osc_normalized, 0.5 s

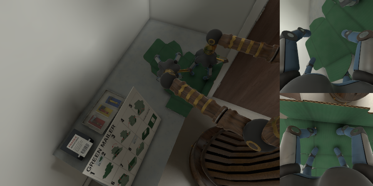R 541 -124 21, 1 1 -100, 45 89 1, 93, tips 0 -57 179, 57 2 179, 1 56 178, -57 -3 178. L 685 38 109, 50 -64 -58, -85 -23 -47, 137, tips 0 78 179, 78 0 179, 0 -78 179, -82 1 178. Base. Camera 273 614 972, 40 -31 -86, -70 -71 -7

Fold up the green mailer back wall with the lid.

[-0.002, 0.001, 0.004, 0.000, 0.000, 0.000, 0.03, 0.000, 0.000, 0.000, 0.006, -0.009, 0.001, 0.000, 0.000, 0.000, 0.002, 0.019, 0.006, -0.487, -0.064, 0.180, 0.253, -0.419, -0.631, -0.55, 0.000, 0.022, 0.000, 0.022, 0.000, 0.004, 0.000, -0.022, 0.004, -0.020, -0.002, 0.006, 0.000, 0.000, 0.000]
